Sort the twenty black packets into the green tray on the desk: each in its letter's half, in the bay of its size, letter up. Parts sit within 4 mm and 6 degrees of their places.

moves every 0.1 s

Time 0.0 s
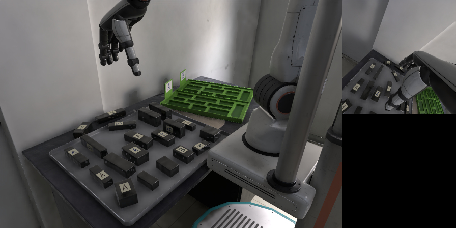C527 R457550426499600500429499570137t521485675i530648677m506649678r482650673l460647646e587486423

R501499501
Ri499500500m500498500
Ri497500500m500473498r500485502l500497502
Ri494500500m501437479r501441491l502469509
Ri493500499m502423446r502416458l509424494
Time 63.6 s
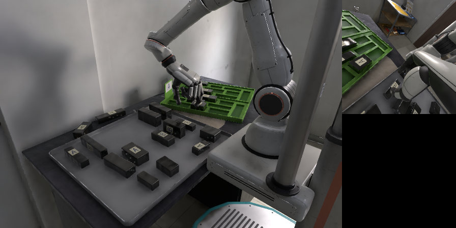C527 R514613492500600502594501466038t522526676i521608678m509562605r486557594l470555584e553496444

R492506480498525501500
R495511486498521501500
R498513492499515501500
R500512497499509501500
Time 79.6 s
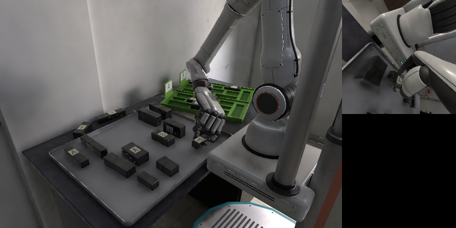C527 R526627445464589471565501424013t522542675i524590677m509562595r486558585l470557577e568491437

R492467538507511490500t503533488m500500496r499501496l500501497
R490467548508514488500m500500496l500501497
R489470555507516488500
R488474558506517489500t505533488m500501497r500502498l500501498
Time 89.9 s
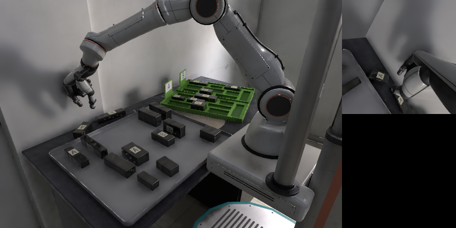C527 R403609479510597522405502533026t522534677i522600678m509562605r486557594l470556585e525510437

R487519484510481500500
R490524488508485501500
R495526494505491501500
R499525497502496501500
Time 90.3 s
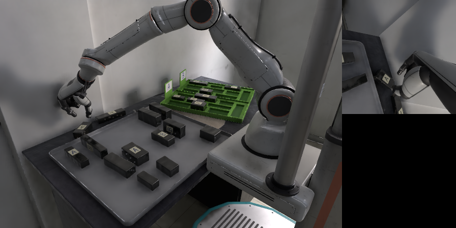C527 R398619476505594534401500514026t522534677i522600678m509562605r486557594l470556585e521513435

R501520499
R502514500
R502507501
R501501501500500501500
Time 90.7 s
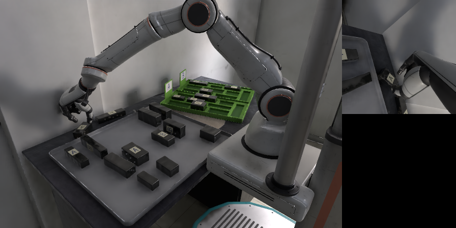C527 R398625475504594534401500513026t522534677i522600678m509562605r486557594l470556585e519515435

hold
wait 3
R502498500
hold
R502498501
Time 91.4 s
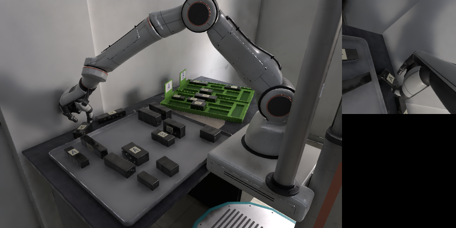C527 R398625475504594534401499513026t522534677i522600678m509562605r486557594l470556585e519515435

hold
hold
hold
R501502500t500494500i500505500
R500505501t500492500i500507500
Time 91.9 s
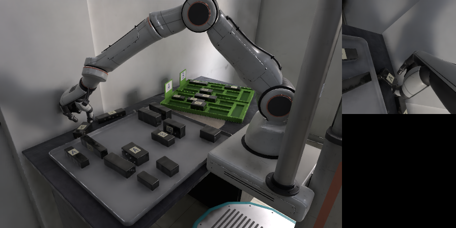C527 R398625476504594534401499513027t522533677i522600678m509562605r486557594l470556585e519515435

R500509502
R501512501t500497500
R502514500
R502514500
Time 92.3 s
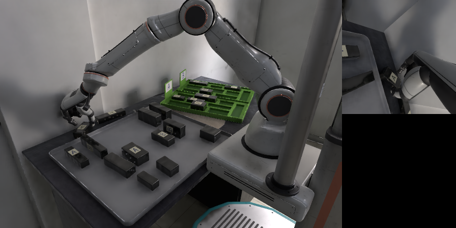C527 R398630476504594534401499513037t522527677i522606678m509562605r486557594l470556585e517517436

R501508500
hold
hold
hold
Rt500504500i500496500
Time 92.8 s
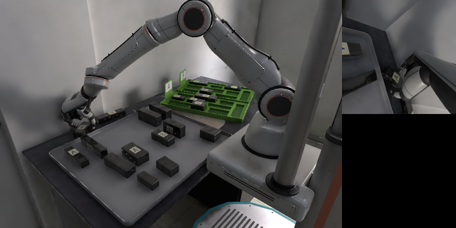C527 R398633476504594534401499513037t521527677i522606678m509562605r486557594l470556585e516518436

Rt500510500i500491500
Rt500502500i500498500
Rt501511498i501490498m500499498r500501498l501500498
Rt500501500i500497500m500499500r500501500l501500500
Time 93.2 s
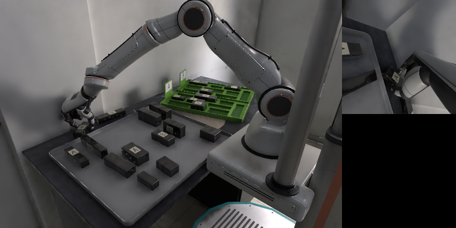C527 R398633476504594534401499513024t522535676i522598678m509562605r486557593l470556584e516518436

Rt500503500i499496500
Rt500508498i500491498m500500499r500500499l500500499
Rt502523494i503477493m500500496r500500496l500500496
Rt503536488i505465487m500500495l501500496
Ri505466488m500500495r500500496l501501496
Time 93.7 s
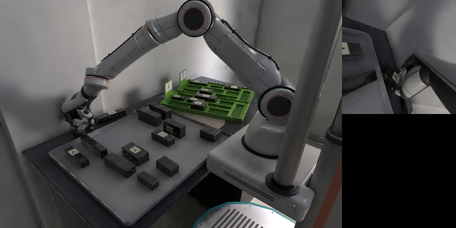C527 R398633476504594534401499513021t522536676i522596677m509561601r486557590l470556581e516518436

R501498500t503537488i505465488m500500495r500500496l501501496
R501495500m500500496r500500496
R501491500m500500496r500501496l500501497
R501484500m500500496r500501496l500501497
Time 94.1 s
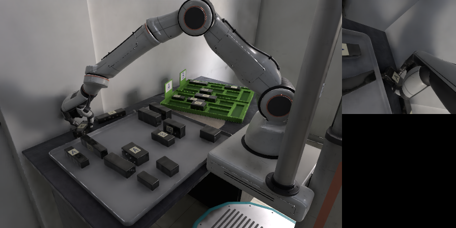C527 R398631476504594534401499513021t521537676i522596677m509562595r486558585l470557577e517518436

R501478500m500500496r500501496l500501497
R501470500m500500496r500501496l500501497
R501465500
R501461501499501500500m500502498r499502498l500501498
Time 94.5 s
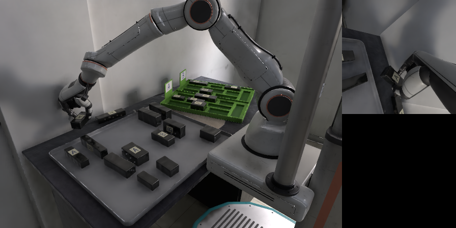C527 R398618476503594535401499513021t521537676i522596677m509562591r486559581l469559573e521513435

R503463502
R509466508499504499500
R517468514499507498500m500501499r500502499
R528472523498512498500
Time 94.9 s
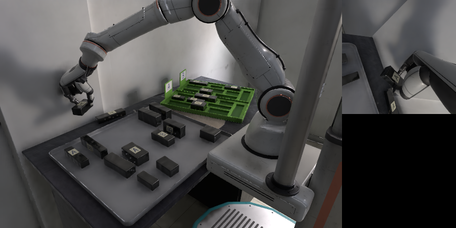C527 R403604480507594532402500521022t521537676i522596677m509564589r486561580l469559572e526508435

R538476531497516498500
R545481538497519497500
R549484542498522496500
R552487543498523496500
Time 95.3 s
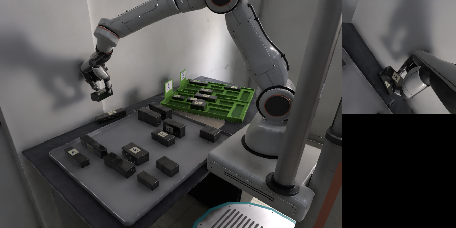C527 R423597497518595524413505548022t521537676i522596677m509564589r486561579l469559572e535503437

R551488542498523497500
R552490543499523497500
R553491543499524497500
R553494543500524497500
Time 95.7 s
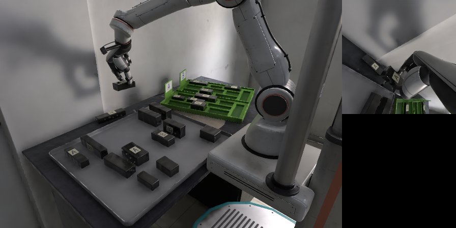C527 R445593514527596513434508575022t521537676i522596677m509564589r486561579l469559572e542499440

R552495543500524498500
R554497544501524498500
R554498544501524498500
R554500544502524498500
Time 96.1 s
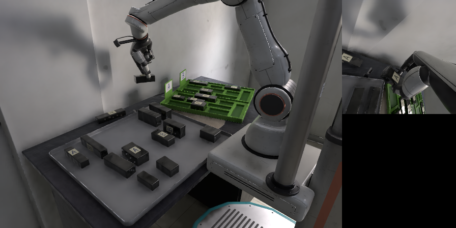C527 R468592532530595502465509593022t521537676i522596677m509564589r486561579l469559572e547498445

R554502543502524498500
R554504543503524498500
R553505543503524498500
R553507542503524498500
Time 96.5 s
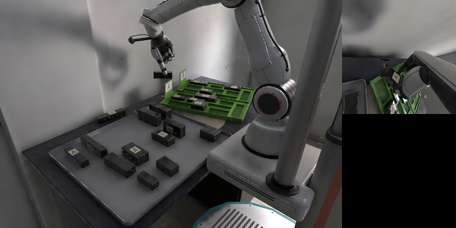C527 R491594550530595493500507600022t521537676i522596677m509564589r486561579l469559572e549500452

R554509543504525498500
R550512540505523498500
R546515536505521498500
R538520529504517498500
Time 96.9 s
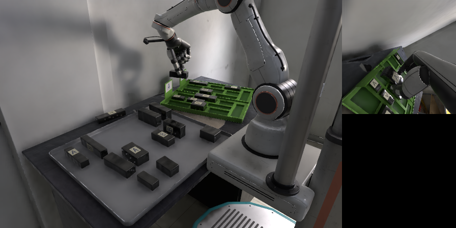C527 R511599567527595488533502594022t521537676i522596677m509564589r486561579l469559572e549505462

R527525521503512498500
R516530512502507498500
R508534506
R503536501
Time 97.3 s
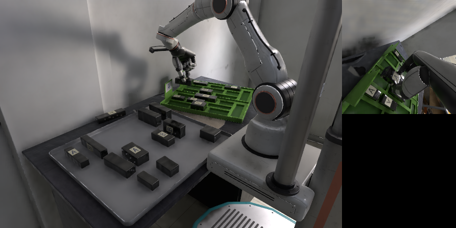C527 R517613571528595487542501591022t521537676i522596677m509564589r486561579l469559572e547510470

R501535500
R500530499501500500500
R500524499
R500515500
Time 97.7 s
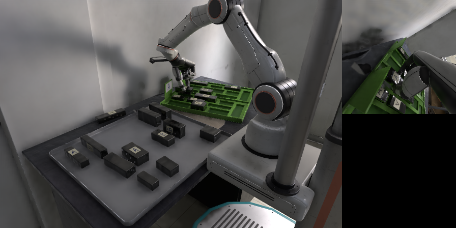C527 R517625571528595487542500591022t521537676i522596677m509564589r486561579l469559572e544515473

R500509500
hold
R501500499
hold
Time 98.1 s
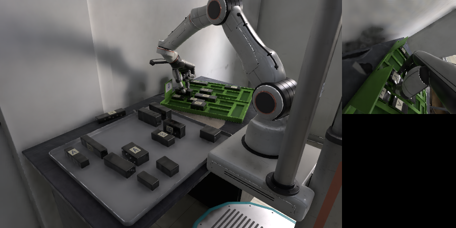C527 R517627572528595488542500591022t521537676i522596677m509564589r486561579l469559572e544515474

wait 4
R500499499
hold
hold
hold
R500500499
R501501499499501499500
R501502499
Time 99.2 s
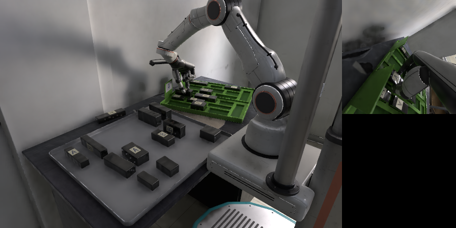C527 R517628571529595487542500591022t521537676i522596677m509564589r486561579l469559572e543516474

R501504499500500499500
R500505499
R500505499
R501503500
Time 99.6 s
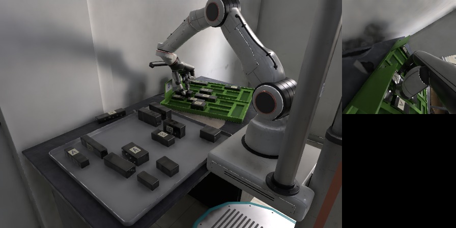C527 R517630571529595487542500591022t521537676i522596677m509564589r486561579l469559572e542517475

hold
hold
R500499499
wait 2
R501499500t502528492i504473492
R501499501t500509498i501491498
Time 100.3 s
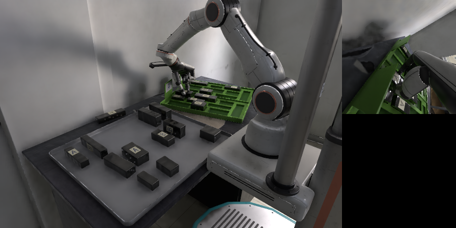C527 R517631571529595487542500591022t521537676i522596677m509564589r486561579l469559572e542517475

Rt500499500i500501500
R501498500t500499500i500501500
R501496499t500499500i500502500
R501492499t500498500i500502500
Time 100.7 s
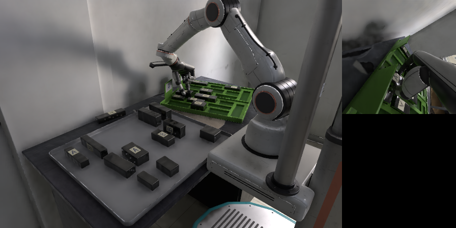C527 R517630572529595487542500591026t521534676i522599678m509564589r486561579l469559572e543517475

R501486497500501501500t500497500i500502500
R500481493501501503500m500500501r500500501l500500501
R498479484502501504500t500497500m500499507r500499502l500499502
R496478473502502504500t500499500i500501500m500499508r500497508l501497508
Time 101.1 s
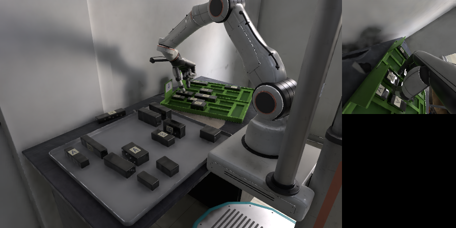C527 R517623568526596488543500590030t521532676i522601678m509564591r486561580l468559573e545512471

R494482460502502505500m499500508r500498505l501498505
R492487448502502506500m499500508r500498509l501498508
R490491439503502506500m500500503r500499507l501499506
R488493435503503506500m500500503
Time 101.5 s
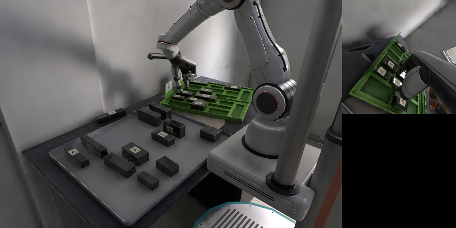C527 R512617548517598493546499589030t521531676i522602678m509563601r486558591l470556582e551500455

R488494435502503505500m500500503
R489495434501502505500r500499501
R489495434501502506500
R489495433501503506500m500499502r500500501
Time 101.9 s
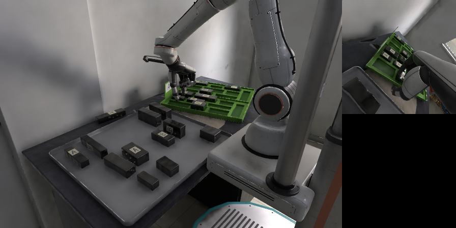C527 R506615520508600498548499587030t521531676i522602678m509563604r486557593l470555584e558493439

R488495433501503506500
R488495433501502506500
R488496433501502506500
R488498433501502505500
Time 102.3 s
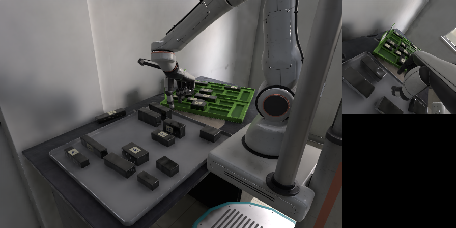C527 R501613491498600503552499586030t521531676i522602678m509562605r486557594l470556584e567490428

R488501434501502505500
R488503434501503506500
R488505434501503506500
R488506434501502505500
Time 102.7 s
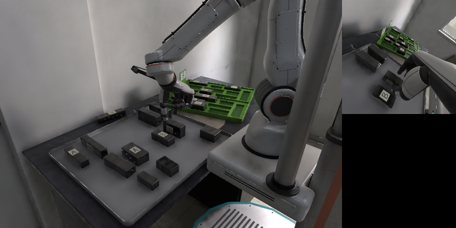C527 R495614463490599509555499583030t521531676i522602678m509562605r486557594l470556584e569489423

R488507434501501505500
R488506434501502506500
R488506435501502506500
R487507434501502506500
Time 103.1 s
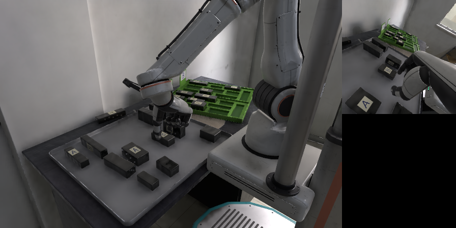C527 R489617434482597515558499581030t521531676i522602678m509562605r486557594l470556584e562490417

R487507434502501505500
R487507434502501505500
R488509438501502505500
R490510445501502505500
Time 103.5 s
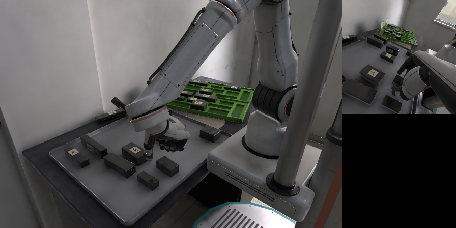C527 R483620406475594521561499579030t521531676i522602678m509562605r486557594l470556584e551495404

R492510458501501505500
R494510469500500504500
R496509482499500502500
R498506492499500501500
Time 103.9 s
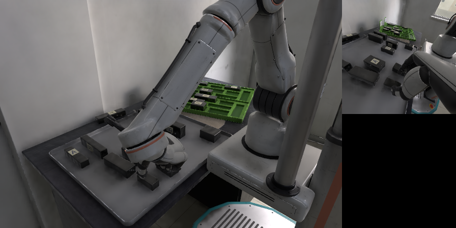C527 R481624392470592524562500578030t521531676i522602678m509562605r486557594l470556584e546500395

R499503498
hold
hold
hold
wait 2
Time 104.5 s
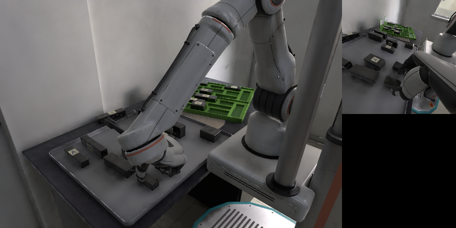C527 R480625392470592523562501578030t521531676i522602678m509562605r486557594l470556584e545500395

R500500502
hold
hold
hold
R501501500500502500500t501501500i500498500
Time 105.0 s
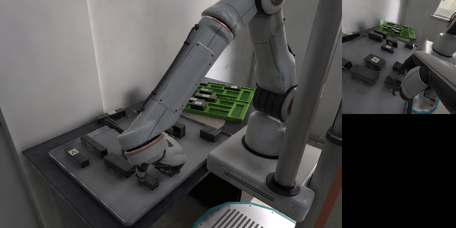C527 R480625392470592523562501578030t521531676i522602678m509562605r486557594l470556584e545500395

R501504500500503500500t501511498i501489498m500500498r500500497l500500498
R500507500t500502500i500498500m500501500r499500500l500500501
R500509501t501512498i501489498m500500498r500500498l500500498
R501514501t500495501i499505501m500500502r500500502l500500501
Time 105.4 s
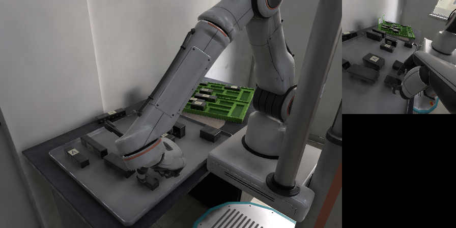C527 R480628392471592524564500577021t522537675i522596677m509562604r486557593l470556584e543502394

R501520501r500500501
R501518501t499492502
R501511500
R501504500499500500500
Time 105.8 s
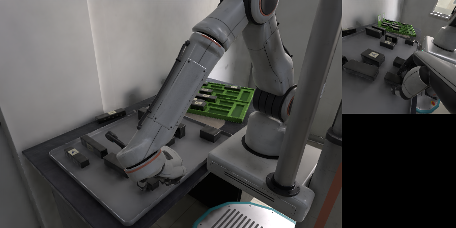C527 R480635392470592524564500577028t521532677i522600678m509562606r486557594l469556584e540505391

hold
hold
hold
Rt500508499i500495500
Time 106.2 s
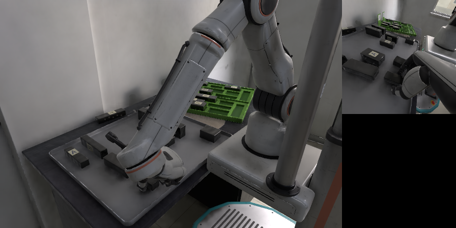C527 R480635392471593524564501577028t521532677i522600678m509562606r486557594l469556584e540505391

Rt500513499i500490500
Rt500511500i500489500
Rt500504499i500497499m500500499l501500500
Rt501514496i502486496m500500496r500500497l501500498
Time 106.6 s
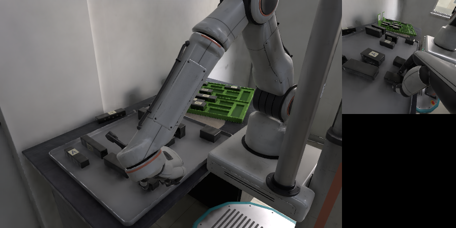C527 R480635392471593524564501577015t521541676i522593678m509562605r486557594l470556584e540505392

Rt503528490i504473490m500499495r500500496l501501496
Rt504535487i506466487m500500495r500500496
Ri505467487m500500495r500500496l501501496
R500497501t504534488i505465487m500500495r500500496l501501497
